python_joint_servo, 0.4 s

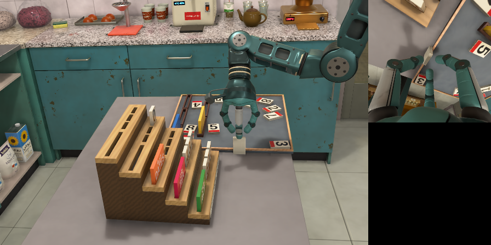R joints 2 10 93 41 -110 88, 424 56 76, 0 0 -100, 21 -98 0, 30, tips 0 -23 152, 20 12 153, -20 11 153. Torso joints 833. Base. Camera 179 1066 644, 34 -82 -46, -93 -35 -6
arm.servo_j([0.035, 0.182, 1.630, 0.723, -1.914, 1.544])
arm.gripper.move(0.030)
arm.move_thumb(0.000, -0.023, 0.152)
arm.move_index(0.020, 0.012, 0.153)
arm.move_middle(-0.020, 0.011, 0.153)
torso.move(0.833)
base.move(0.000, 0.000, 0.000)

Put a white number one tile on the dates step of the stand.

arm.servo_j([0.033, 0.177, 1.622, 0.717, -1.902, 1.530])
arm.move_thumb(0.000, -0.023, 0.153)
arm.move_index(0.021, 0.012, 0.153)
arm.move_middle(-0.020, 0.012, 0.153)
